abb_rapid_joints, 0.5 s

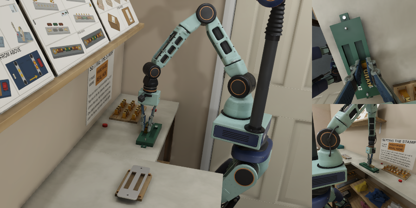R joints 7 33 35 119 -30 37 126, 416 160 865, -1 0 -100, 98 22 -1, 15. Torso joints 346. Base. Camera -293 1864 1665, 34 -87 -35, -91 -40 10
MoveAbsJ [6.7,33.2,34.6,118.8,-30.4,37.2,125.9], vmax, fine, tool0;
g_MoveTo 14.9;
Set_torso [346.1];
Set_base [0.0,0.0,0.0];

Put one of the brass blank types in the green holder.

MoveAbsJ [6.6,33.1,34.6,118.8,-30.4,37.1,125.9], vmax, fine, tool0;
g_MoveTo 30.0;
Set_base [-0.1,-0.2,0.0];
